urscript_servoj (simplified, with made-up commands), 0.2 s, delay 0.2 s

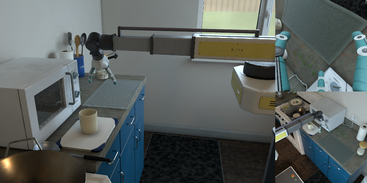R joints 1 158 158 -30 -89 -92, 809 -125 175, 1 -52 -85, -1 85 -52, 142, tips 0 -82 146, 71 41 147, -71 41 147. Torso joints 852. Camera 357 1161 598, 19 -92 -36, -98 -20 0
servoj([0.0261, 0.158, 0.158, -0.5311, -1.5477, -1.6067])
rq_move(0)
set_thumb([0.000, -0.082, 0.146])
set_index([0.071, 0.041, 0.147])
set_middle([-0.071, 0.041, 0.147])
set_torso([0.852])

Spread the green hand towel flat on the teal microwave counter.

halt
